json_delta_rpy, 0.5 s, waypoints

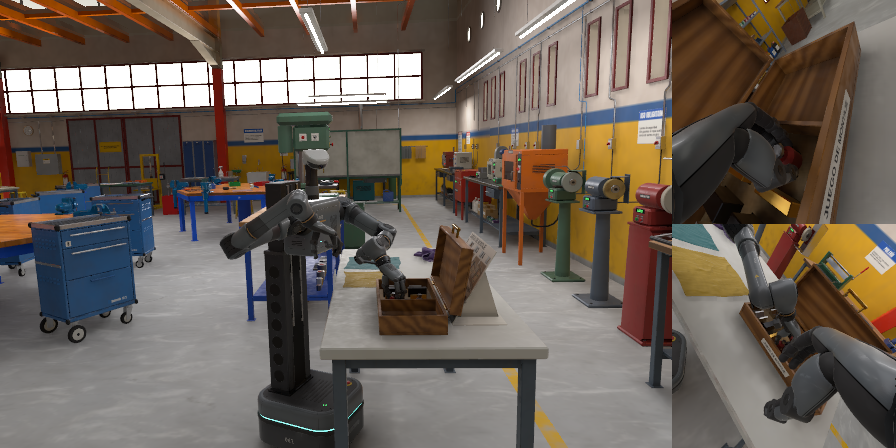R 342 -419 1046, 1 1 -100, 65 76 1, 60, tips 17 9 124, 27 85 125, 6 85 125, -13 40 67. L 541 -241 849, 7 -3 -100, -93 35 -7, 23, tips 17 -25 123, 25 -65 125, 6 -65 124, -13 -42 57. Base. Camera 1220 -2008 1429, -46 88 -15, 89 46 -3

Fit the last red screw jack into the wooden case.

{"right": {"position": {"x": -0.2, "y": 0.4, "z": 0.3}, "thumb": {"thumb_x": 0.1, "thumb_y": 0.2, "thumb_z": 0.0}, "index": {"index_x": -0.4, "index_y": -0.1, "index_z": -0.1}, "ring": {"ring_x": 0.0, "ring_y": 0.0, "ring_z": 0.1}}, "left": {"position": {"x": -0.3, "y": 0.0, "z": 0.8}, "grip": 0.29, "thumb": {"thumb_x": 0.2, "thumb_y": 2.6, "thumb_z": 0.4}, "index": {"index_x": 0.1, "index_y": -2.9, "index_z": 0.2}, "middle": {"middle_x": 0.0, "middle_y": -2.7, "middle_z": 0.3}, "ring": {"ring_x": 0.2, "ring_y": 0.7, "ring_z": 0.8}}}
